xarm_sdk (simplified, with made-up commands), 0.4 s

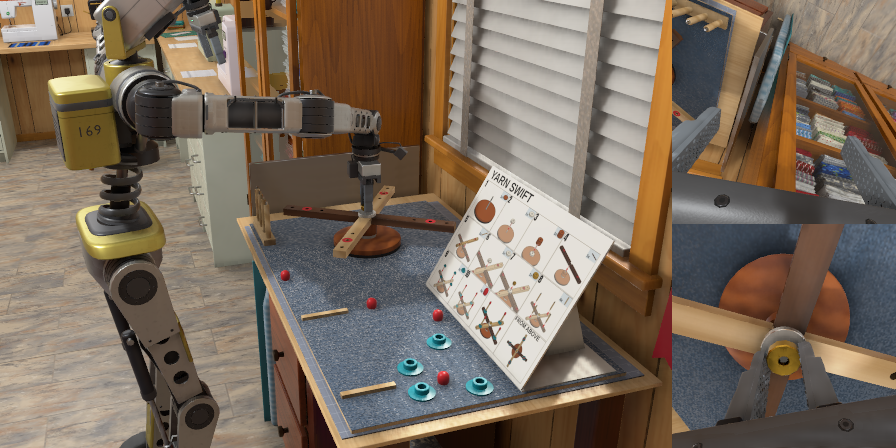R 552 -101 116, 0 0 -100, -25 -97 0, 27. L 324 340 437, 26 0 -97, 0 100 0, 110. Base. Camera -227 -1614 778, 38 84 -39, 90 -43 -2
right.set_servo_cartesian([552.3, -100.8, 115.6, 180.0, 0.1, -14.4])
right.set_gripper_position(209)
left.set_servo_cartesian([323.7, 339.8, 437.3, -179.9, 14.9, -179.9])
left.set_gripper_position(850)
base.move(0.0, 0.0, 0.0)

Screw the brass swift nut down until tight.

right.set_servo_cartesian([554.3, -101.6, 116.6, 179.9, 0.2, -63.6])
right.set_gripper_position(1)
left.set_servo_cartesian([324.0, 339.7, 437.2, -180.0, 14.9, -179.9])
base.move(-0.1, 0.0, 0.0)
